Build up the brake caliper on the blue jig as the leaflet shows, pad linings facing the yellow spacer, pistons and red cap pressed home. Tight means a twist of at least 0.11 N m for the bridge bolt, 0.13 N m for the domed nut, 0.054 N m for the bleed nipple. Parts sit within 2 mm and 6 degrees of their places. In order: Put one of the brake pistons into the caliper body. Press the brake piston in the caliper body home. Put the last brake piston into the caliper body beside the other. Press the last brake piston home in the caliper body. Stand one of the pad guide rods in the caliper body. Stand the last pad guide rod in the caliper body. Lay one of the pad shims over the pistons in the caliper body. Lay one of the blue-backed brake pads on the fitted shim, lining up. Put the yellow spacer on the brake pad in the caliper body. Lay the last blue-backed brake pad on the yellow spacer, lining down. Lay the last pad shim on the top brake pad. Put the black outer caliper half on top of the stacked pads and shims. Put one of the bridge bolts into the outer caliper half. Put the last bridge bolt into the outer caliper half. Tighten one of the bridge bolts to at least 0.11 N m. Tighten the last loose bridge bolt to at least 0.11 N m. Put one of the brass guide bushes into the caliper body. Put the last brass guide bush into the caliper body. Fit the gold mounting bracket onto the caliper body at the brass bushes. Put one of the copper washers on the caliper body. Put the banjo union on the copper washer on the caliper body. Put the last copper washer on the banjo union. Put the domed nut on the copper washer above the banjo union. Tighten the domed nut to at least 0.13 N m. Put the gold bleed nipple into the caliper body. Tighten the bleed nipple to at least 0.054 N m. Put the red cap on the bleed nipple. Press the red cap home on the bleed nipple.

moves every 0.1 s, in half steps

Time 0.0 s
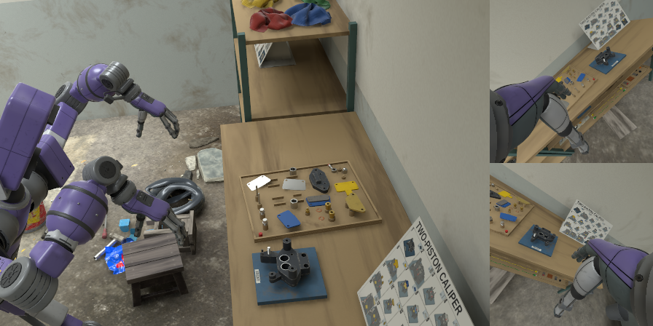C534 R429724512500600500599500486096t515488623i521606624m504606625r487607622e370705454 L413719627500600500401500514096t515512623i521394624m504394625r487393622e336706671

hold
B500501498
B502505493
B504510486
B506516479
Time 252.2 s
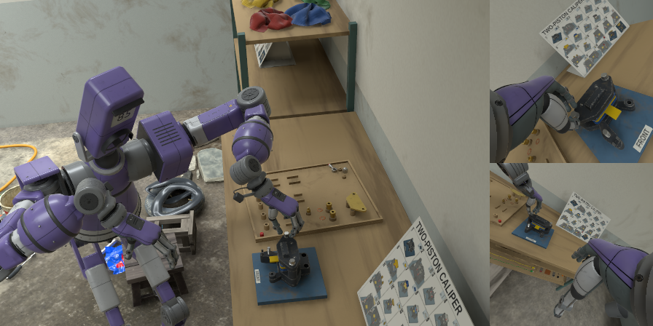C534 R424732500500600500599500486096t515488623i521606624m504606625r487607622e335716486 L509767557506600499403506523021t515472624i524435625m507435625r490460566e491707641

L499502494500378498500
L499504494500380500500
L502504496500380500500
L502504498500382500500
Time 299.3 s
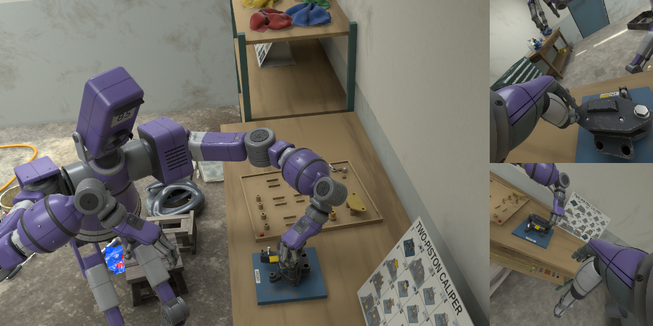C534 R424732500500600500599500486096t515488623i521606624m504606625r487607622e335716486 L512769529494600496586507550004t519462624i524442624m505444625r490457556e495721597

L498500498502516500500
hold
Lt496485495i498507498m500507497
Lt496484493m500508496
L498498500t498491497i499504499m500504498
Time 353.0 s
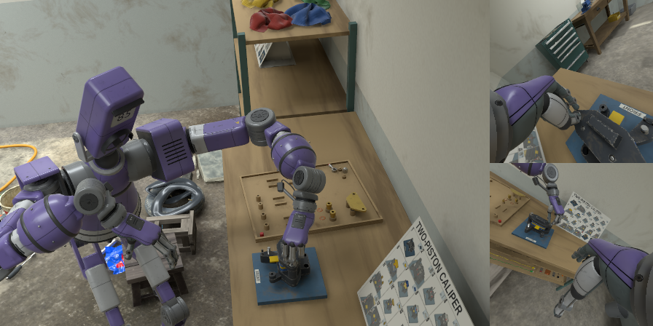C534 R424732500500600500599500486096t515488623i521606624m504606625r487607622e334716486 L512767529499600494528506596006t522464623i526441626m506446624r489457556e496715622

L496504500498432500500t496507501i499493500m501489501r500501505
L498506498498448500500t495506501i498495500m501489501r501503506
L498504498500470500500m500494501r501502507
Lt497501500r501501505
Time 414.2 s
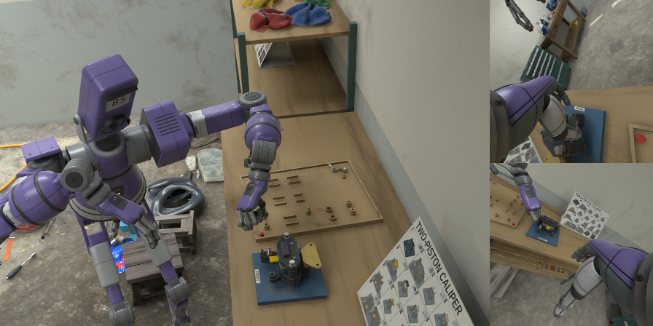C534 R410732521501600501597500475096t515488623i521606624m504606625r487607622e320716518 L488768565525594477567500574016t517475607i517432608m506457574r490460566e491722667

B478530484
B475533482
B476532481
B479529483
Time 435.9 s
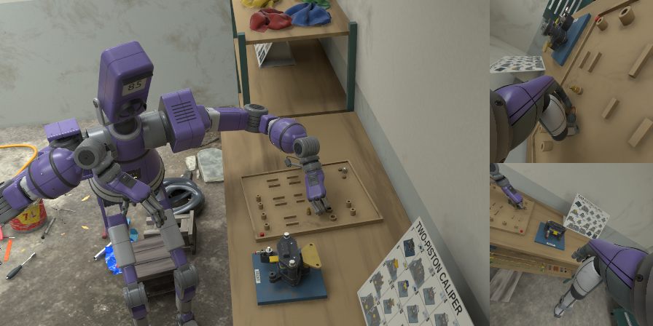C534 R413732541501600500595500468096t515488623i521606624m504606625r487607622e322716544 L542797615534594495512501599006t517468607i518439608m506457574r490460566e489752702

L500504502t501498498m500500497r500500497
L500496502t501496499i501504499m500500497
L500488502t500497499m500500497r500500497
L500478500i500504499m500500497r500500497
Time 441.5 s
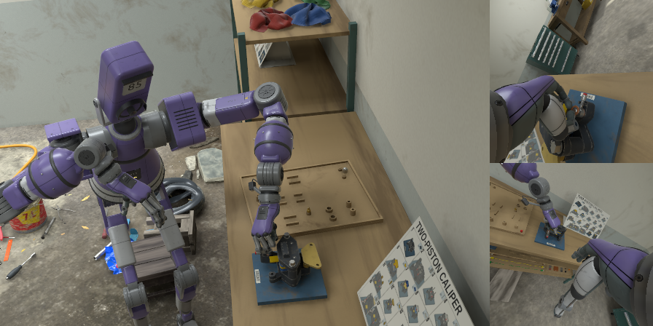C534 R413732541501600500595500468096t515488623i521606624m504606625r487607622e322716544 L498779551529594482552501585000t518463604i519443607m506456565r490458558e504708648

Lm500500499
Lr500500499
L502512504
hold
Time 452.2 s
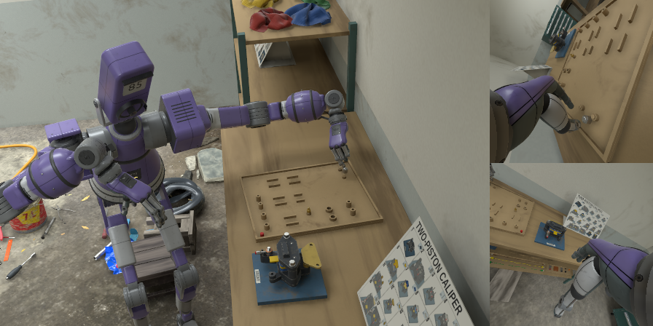C534 R413732541501600500595500468096t515488623i521606624m504606625r487607622e322716544 L568784669535592482533505594015t515475625i516432625m506457574r490459566e491748701

L517502524
L510502513
hold
L502500502
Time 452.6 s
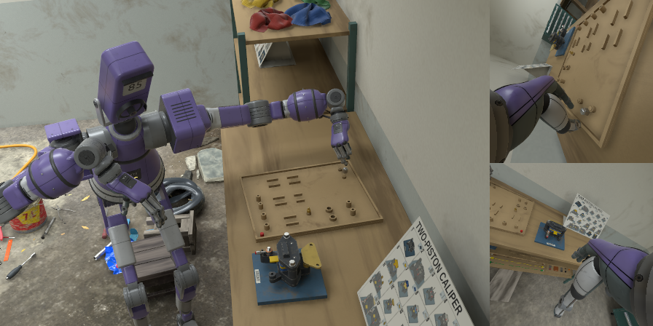C534 R413732541501600500595500468096t515488623i521606624m504606625r487607622e322716544 L570784672537591482533505594015t515475625i516432625m506457574r490459566e492747700

hold
hold
hold
L497500494500484500500
L493502489500468500500
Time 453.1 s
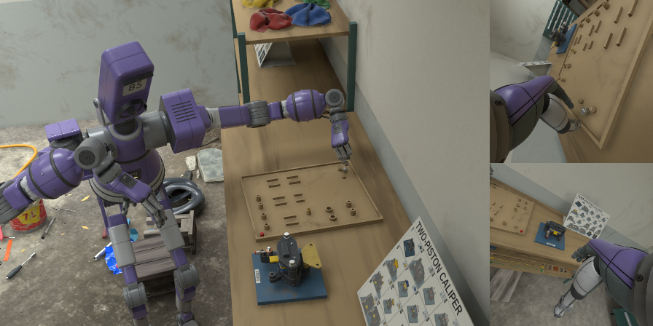C534 R413732541500600500595500468096t515488623i521606624m504606625r487607622e322716544 L570784671538591485526505596015t515475625i516432625m506457574r490459566e491748701

L490502487500460498500
L493500489500464498500
L495500491500476500500
L498500496500488500500
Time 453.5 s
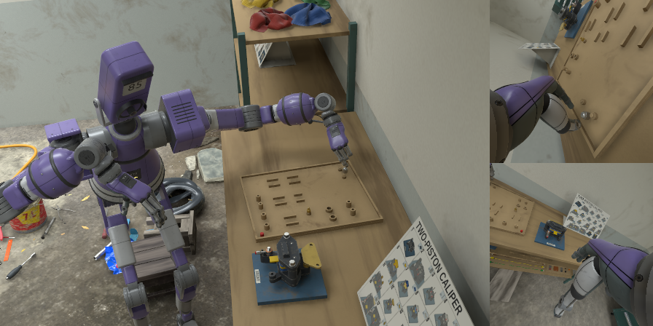C534 R413732541500600500595500468096t515488623i521606624m504606625r487607622e322716544 L569784669540591494505504600015t515475625i516432625m506457574r490459566e484755707

L498500498
L498500500498498500500
hold
hold
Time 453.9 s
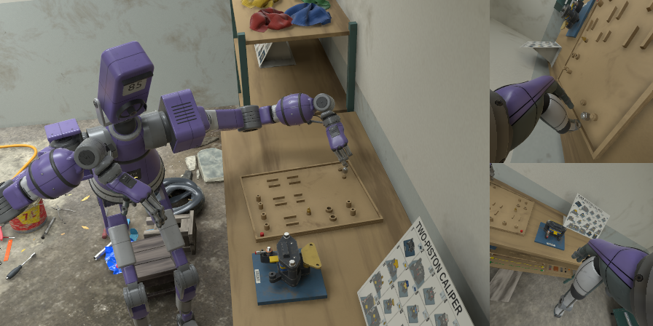C534 R413732541501600500595500468096t515488623i521606624m504606625r487607622e322716544 L569784669541591494503505600015t515475625i516432625m506457574r490459566e483755707

hold
L500512498502496500500
L500526498502494500500
L500532498500494500500
L500530500e492508503
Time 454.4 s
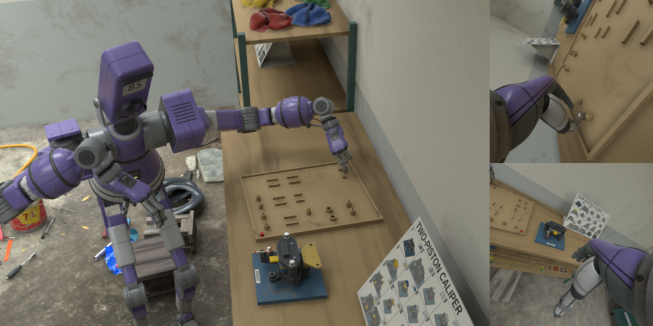C534 R413732541500600500595500468096t515488623i521606624m504606625r487607622e322716544 L569788669541591496500504600015t515475625i516432625m506457574r490459566e482757707

L500528500e494504503
L500524500
L500516500
hold
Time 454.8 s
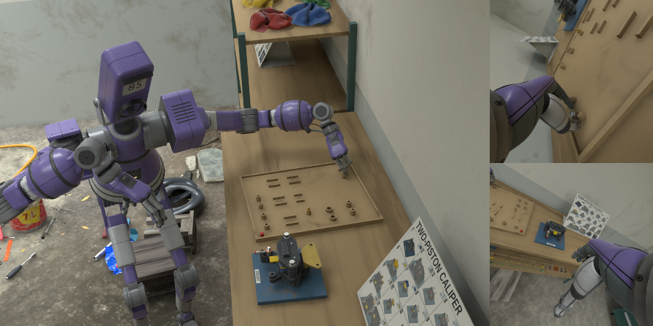C534 R413732541501600500595500468096t515488623i521606624m504606625r487607622e322716544 L569793669541591496500504600015t515475625i516432625m506457574r490459566e481758708

hold
hold
Lt500493500i499504500
hold
Li500504500
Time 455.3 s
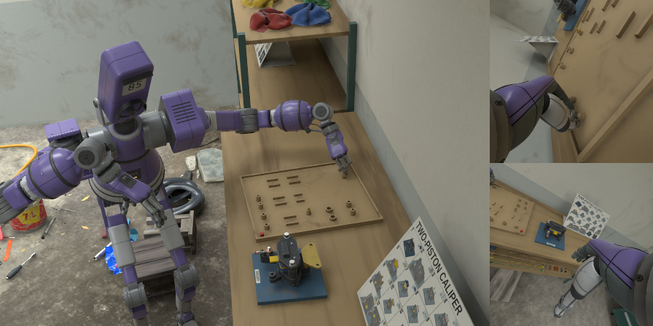C534 R413732541501600500595500468096t515488623i521606624m504606625r487607622e322716544 L568793669541591496500504600011t514471625i515435625m506457574r490459566e481758708

Lt501493499i501505500
Lt501493499i500505500
Lt501493499i500505500
Lt502498500i500501500
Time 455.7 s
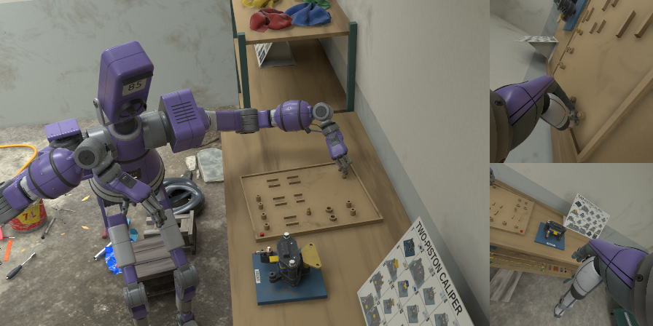C534 R413732541501600500595500468096t515488623i521606624m504606625r487607622e322716544 L569793669541591496500504600005t513468625i515439626m506457574r490459566e481758708

Lt502494498i501505498m500500499r500500499
Lt503490497i502510497m500500497r500500497
Lt503486495i502513495
L500496500i502511496m500500497r500500497
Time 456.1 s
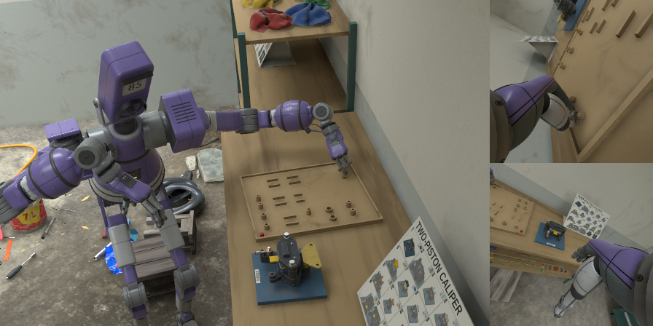C534 R413732541501600500595500468096t515488623i521606624m504606625r487607622e322716544 L569793669541591496500504600004t514467624i516440625m506456572r490459563e481758708

L500488500t503486496i502511496m500500497r500500497
L500478500t502488497i501509497m500500497
L500476500t501493498i500506498m500500497r500500497
L500478500t501494499i500505499m500500497r500500497
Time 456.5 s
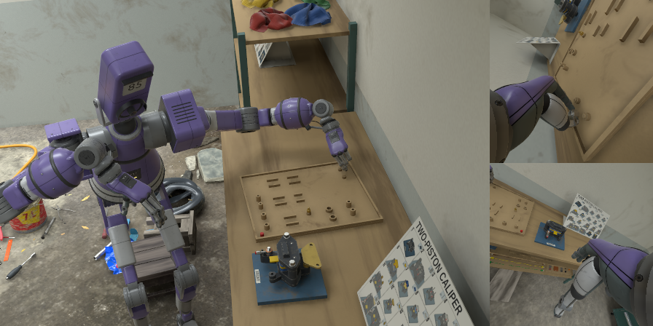C534 R413732541501600500595500468096t515488623i521606624m504606625r487607622e322716544 L568789669541591496500504600004t514467624i516439625m506456568r490459560e481757708

L500486500m500500497r500499498
hold
L500498500
hold
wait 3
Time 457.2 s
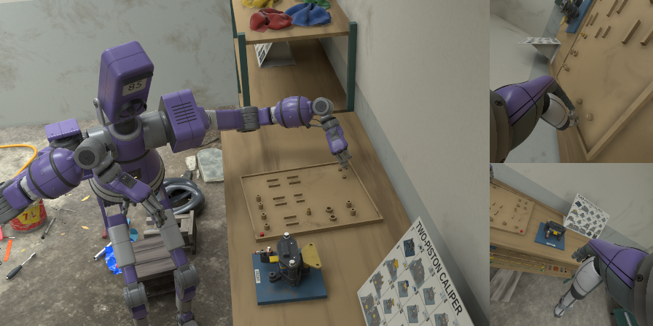C534 R413732541501600500595500468096t515488623i521606624m504606625r487607622e322716544 L569788669541591496500504600004t514467625i516439626m507456566r490458558e482756708

L497478494
L492460487500498500500
L480454468500494500500
L468466449500490500500
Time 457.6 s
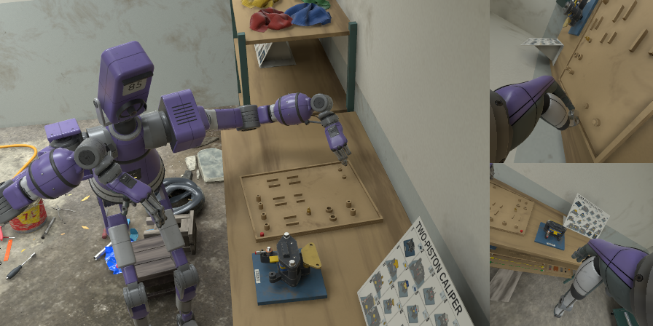C534 R413732541500600500595500468096t515488623i521606624m504606625r487607622e322716544 L567782666541591497498504600004t514467625i516439626m507456566r490458558e481755709

L455476427500486500500
L445484410500482500500
L438488402500480500500t500493498i501508498
L438488402500480500500t500491497i501509497m500499499r500499499
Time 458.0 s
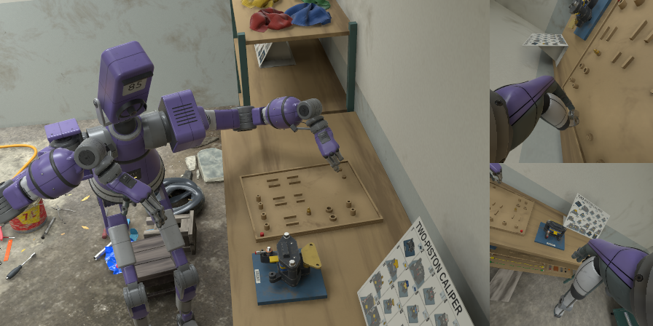C534 R413732541500600500595500468096t515488623i521606624m504606625r487607622e322716544 L556778649541591503486504599004t514467625i516439626m507456566r490458558e478757711

L438488400498482500500t500490497i501510497m500499498r500499498
L438488400498482500500t501489496i502511496
L438488400498480500500t502487496i502512496m500500498
L438486400500480502500i502513496e547464468
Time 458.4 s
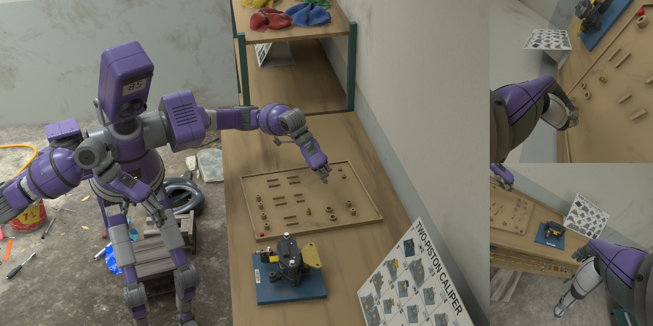C534 R413732541500600500595500468096t515488623i521606624m504606625r487607622e322716544 L544775629541591508473504596004t513467624i516440625m507455564r490457557e482755708

L438486400500480502500i502512496r500499499e556452459
L438488402498480500500
L438488400498480500500
L438488400500480500500
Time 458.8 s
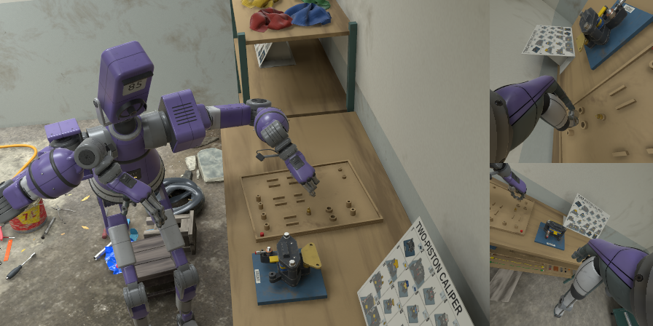C534 R413732541500600500595500468096t515488623i521606624m504606625r487607622e322716544 L531772609539591514459504591004t513467624i516440625m507455563r490457556e495743697

L440486400500480502500
L440486402498480502500
L440486402498480500500e531376366
L438488400498482500500e511392356
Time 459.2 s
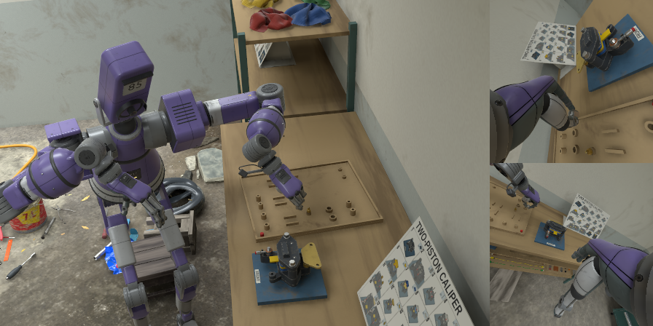C534 R413732541500600500595500468096t515488623i521606624m504606625r487607622e322716544 L519770589537591520447504584004t513467624i516440625m507455563r490457556e505718674

L436486399500482500500e494410348
L438486400500480500500
L438486400498480500500
L440488402498482500500
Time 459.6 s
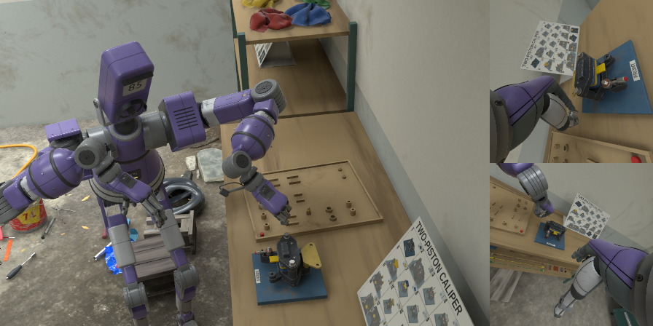C534 R413732541500600500595500468096t515488623i521606624m504606625r487607622e322716544 L506767568534591525435504576004t513467624i516440625m507455563r490457556e502703643

L446494414500484500500
L456502431500488500500
L468520453498492500500e479520438
L483534472498496500500t502488497i501511497e496536464
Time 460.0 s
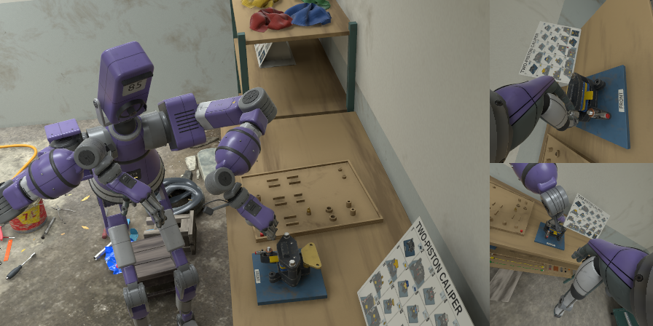C534 R413732541500600500595500468096t515488623i521606624m504606625r487607622e322716544 L496768553531591528428504569004t513467624i516440625m507455563r490457556e494701623

L495532489500498500500t502490497i501510497e502532482
L500516496t502494498i501506498
L500506500t502495499i501506498m500500501r500501501
Lm500500502r500501502
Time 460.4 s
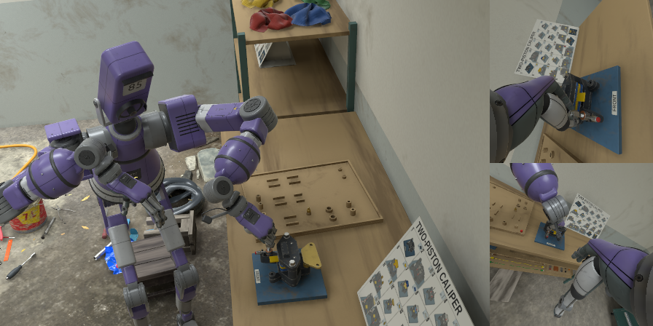C534 R413732541500600500595500468096t515488623i521606624m504606625r487607622e322716544 L495772552531591528427504569005t514467624i516440625m507455563r490457556e494705620

hold
Lt500493498m500500502r500501502
hold
hold
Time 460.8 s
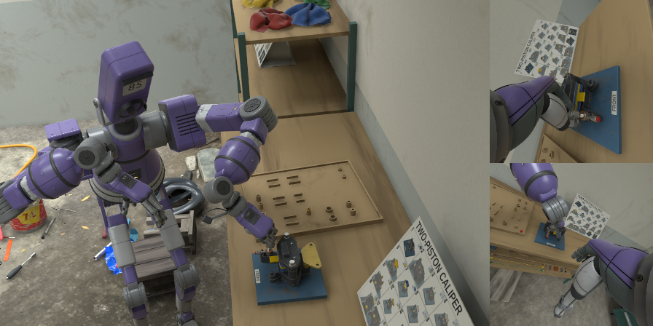C534 R413732541501600500595500468096t515488623i521606624m504606625r487607622e322716544 L495773552531591528428504569005t514467624i516440625m507456565r490458558e494705620

L500502500
L500506500498500498500
L500508500
L500508500
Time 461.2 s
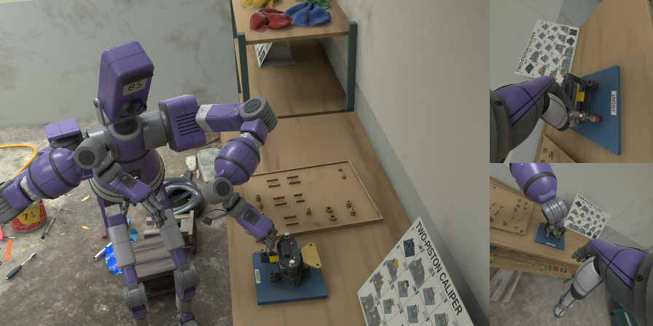C534 R413732541500600500595500468096t515488623i521606624m504606625r487607622e322716544 L495773552532591527428505569005t514467624i516440625m507456566r490458558e494705620

L500508500
L500508500
hold
hold
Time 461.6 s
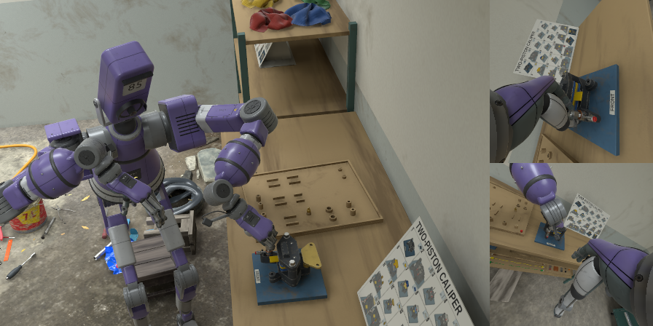C534 R413732541501600500595500468096t515488623i521606624m504606625r487607622e322716544 L495775552532591527428505569005t514467624i516440625m507456566r490458558e494706620

L498500502500546500500t501493498i501507498
L497502506500592502500t501492498
L497500510500616502500t501490498i501508498m500500499r500499499
L499500510500614500500t501488497i501509497m500500498r500499498
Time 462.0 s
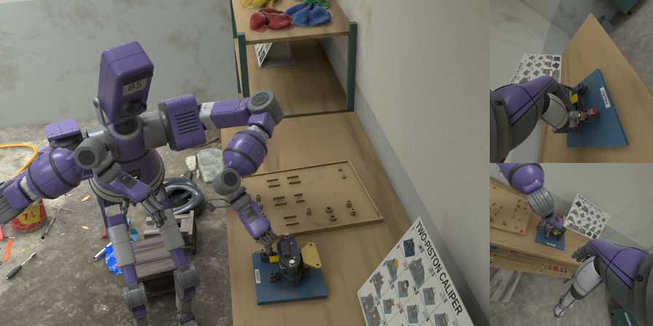C534 R413732541501600500595499468096t515488623i521606624m504606625r487607622e322716544 L495775552541591509470504595005t514467624i516440625m507456565r490458558e501706635

L499502508498602500500t501488496i502512496
L501502506498584502500t501486496i502514495
L503502506500574502500t502484495i503515494m500499499
L502502504500566500500t502483495i503517494r500500499
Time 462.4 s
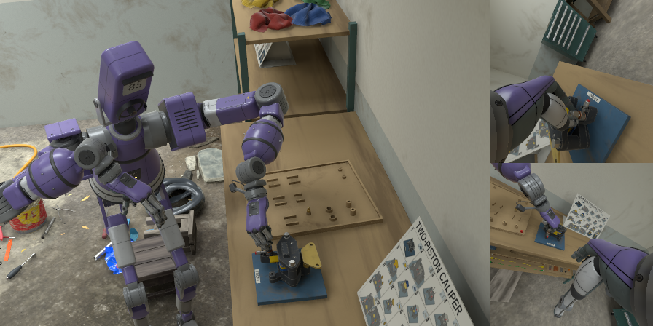C534 R413732541501600500595500468096t515488623i521606624m504606625r487607622e322716544 L495775553538591483532504595004t513467624i516440625m507455564r490457557e505709651

L502500504498558500500
L504500502498552500500t503482494e506522513
L504500502500552500500
L504502502500554500500
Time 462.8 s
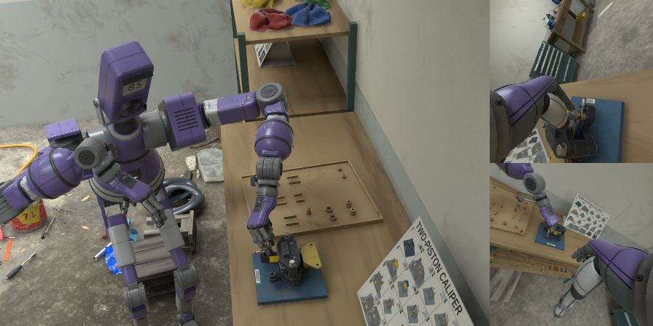C534 R413732541501600500595500468096t515488623i521606624m504606625r487607622e322716544 L495775553528591469566505575004t514467624i516440625m507455563r490457556e506712655

L504502502500562500500
L504502502500570500500e505546473
L504502502500574500500
L502500500500550502500
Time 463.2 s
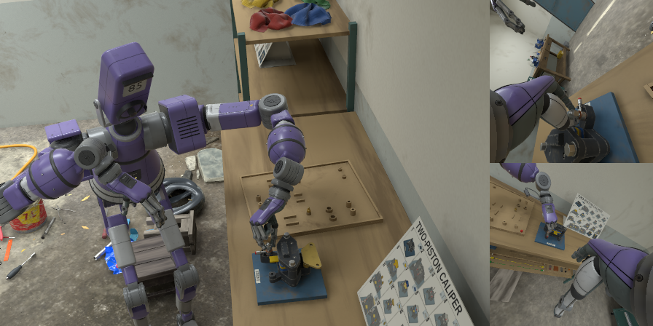C534 R413732541500600500595500468096t515488623i521606624m504606625r487607622e322716544 L496775553512591460592505538004t514466624i516440625m507455563r490457556e507720650

L500500498500524502500
hold
Lt500483494
Lt500486496i502513495
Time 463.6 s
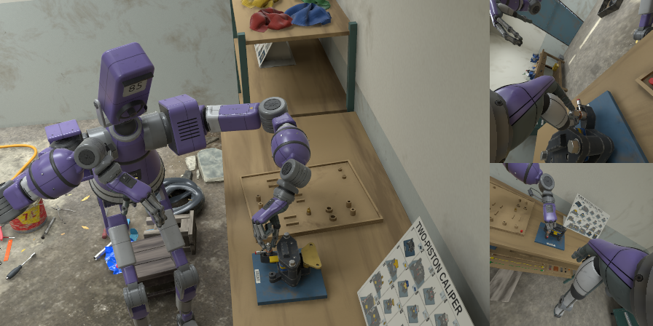C534 R413732541501600500595500468096t515488623i521606624m504606625r487607622e322716544 L496775553507591458596506528004t515467624i516440625m507455563r490457556e507721648

Lt500495499i501505499
L498500498502498500500t500501500i500499500
L496500498504474500500
L496500496504444500500t500501500i499498500
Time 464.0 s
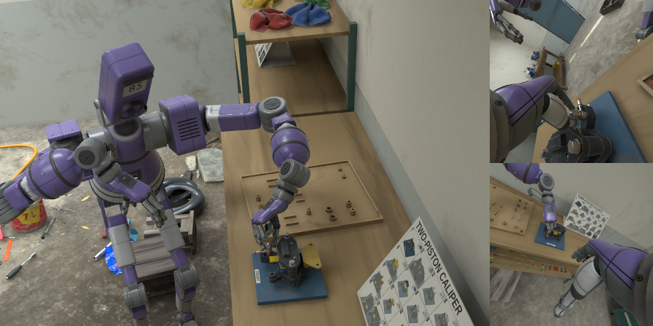C534 R413732541500600500595500468096t515488623i521606624m504606625r487607622e322716544 L496775553510591460593505535007t515469625i516439626m507455563r490457556e507720649

L494500499502428500500t500502500i499498500
L494498499500432500500t500504500i499496500
L494498499500440500500
L496500496500444500500i500498500m500500501r500500501
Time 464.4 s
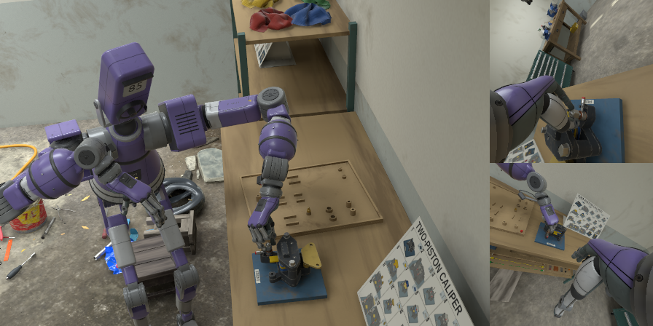C534 R413732541500600500595500468096t515488623i521606624m504606625r487607622e322716544 L495775553527591470567504574012t514472625i515435626m507455563r490457556e506714655

L496500496500444500500m500499503r500502505e497482494
L496500496500442500500t501500500m500502506r500501505e503510492
L500500496500432500500m500503506r500501505e503526477
L501500494500426500500m499502506r500501506e502528464
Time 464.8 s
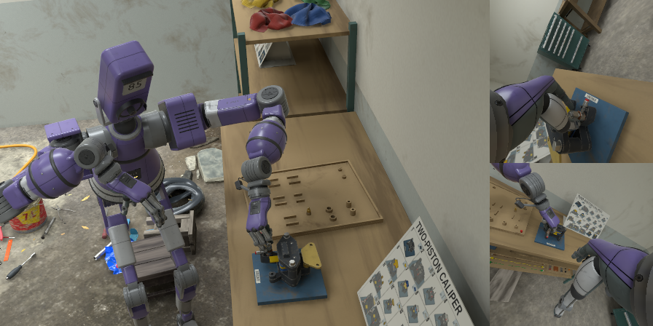C534 R413732541500600500595500468096t515488623i521606624m504606625r487607622e322716544 L495775553537592484532504595012t515473625i515434626m507456568r490459561e506714652

L501498492498416500500m499499504
L503498490498400498500m499499504
L501500490500386498500m500500502e468480381
L503500490500388498500m500500502r500500501e458490378
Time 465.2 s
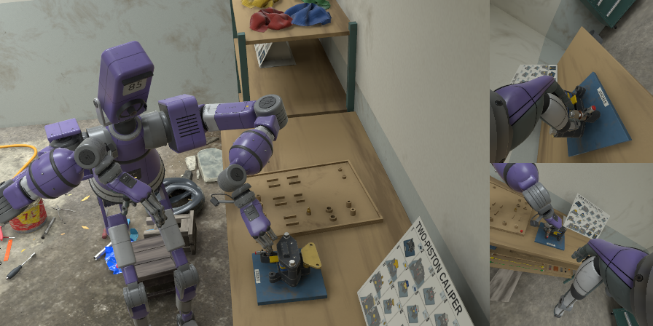C534 R413732541500600500595500468096t515488623i521606624m504606625r487607622e322716544 L495775552539592510465505594012t515473625i515434626m506456573r490460565e503713635

L501500494500406498500
L500500498502448498500m500500501
L500500500502480500500
hold
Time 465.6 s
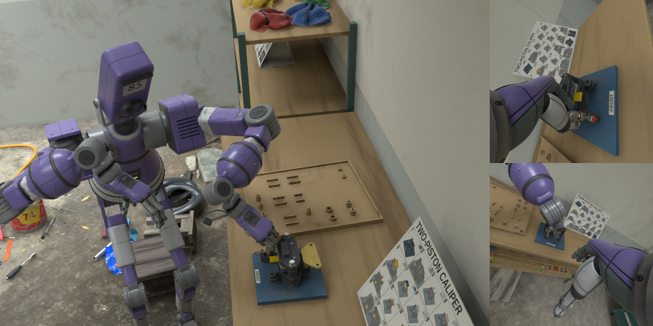C534 R413732541500600500595500468096t515488623i521606624m504606625r487607622e322716544 L495775552531591526428505570012t515473625i515434626m506457574r490460566e497713622

hold
L500500500500502500500t500495500i500505500
L502500500502504500500t500494500i500506500
Lt500494500i500506500
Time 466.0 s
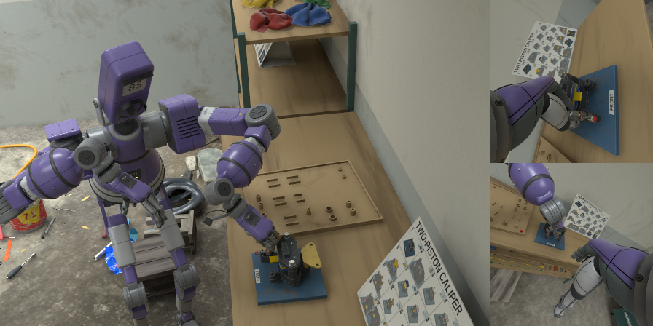C534 R413732541501600500595500468096t515488623i521606624m504606625r487607622e322716544 L495775552532591526429504571006t515469625i515439626m506457574r490460566e497713622

L500500500500506498500t500498499i500503499
L498500502498544500500t500492497i501508497m500500499r500500499
L499500506500590502500t501486495i502514495m500500497r500500497
L499500510500614502500t502482494i503516494e547516625
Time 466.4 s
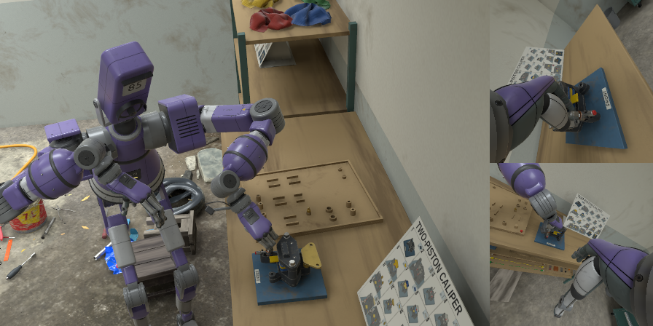C534 R413732541501600500595500468096t515488623i521606624m504606625r487607622e322716544 L495775552539591512463504593004t516468624i516441625m506456572r490460564e501712631

L499500510500618500500m500500497r500500497e537522625
L501500508498600500500m500500497r500500497e522516600
L501500508498586502500t500484495m500500497
L503500506500574502500m500500497r500500497
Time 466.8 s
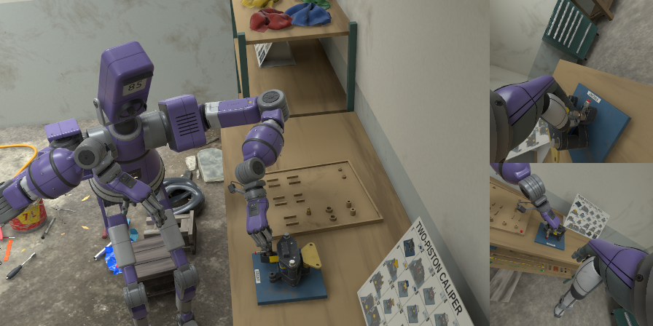C534 R413732541501600500595499468096t515488623i521606624m504606625r487607622e322716544 L495775553538591485530504595004t516467624i516440625m506456569r490460561e506715651

L503500506500568502500
L504500504498562500500m500500497r500499497
L504500504498558500500
L504500502500560500500
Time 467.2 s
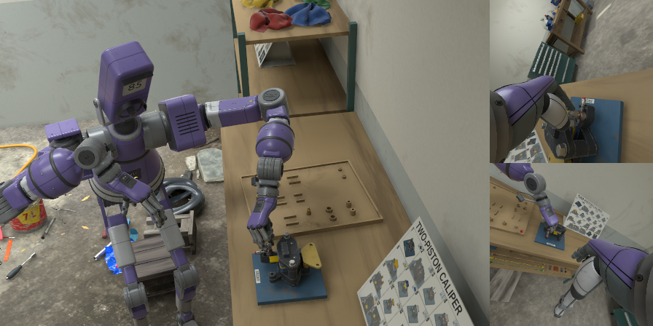C534 R413732541501600500595500468096t515488623i521606624m504606625r487607622e322716544 L495775553528591470567504574004t516467624i516440625m506456566r490459558e507716656

L506500501500564500500m500500497r500499498
L506500501500574500500
L506500501500578500500
L504498500500558502500m500499499r499499499
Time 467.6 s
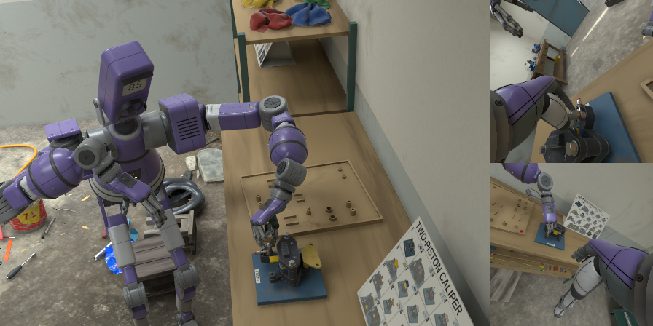C534 R413732541501600500595500468096t515488623i521606624m504606625r487607622e322716544 L496775553510591460594504533004t516467624i516440625m506456563r490458556e507720650

hold
L500498498500506500500
hold
Lt500487496i502514495
L500500498500502500500t500494498i501506498
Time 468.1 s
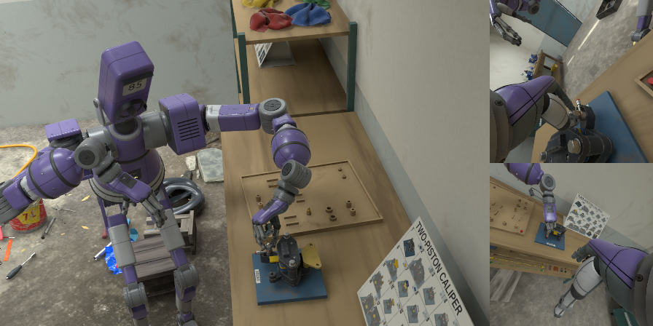C534 R413732541500600500595500468096t515488623i521606624m504606625r487607622e322716544 L496775553506591460596505527004t516467624i516440625m506455563r489457556e506721647

L500498500500500500500t500501500i500499500
L498498498500476498500
L496500498502442498500t500501500i500498500
L494500499502424500500t500502500i500498500
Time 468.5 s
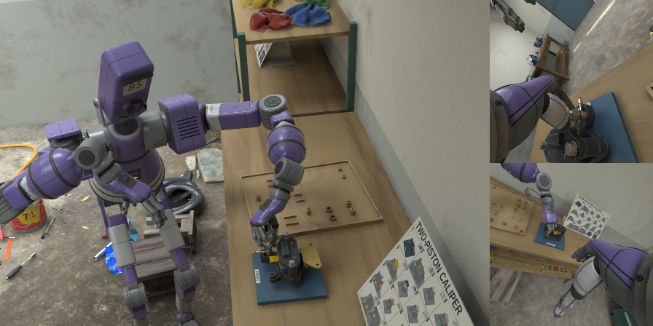C534 R413732541500600500595500468096t515488623i521606624m504606625r487607622e322716544 L496775553517592464586504551008t516469624i516438625m506455563r489457556e507720651

L494498499500428500500t500503500i500497500
L496498496498438500500
L496500496500444500500m500500501r500500501
L496500498500444500500t499501500i499499500m500501505r500502504
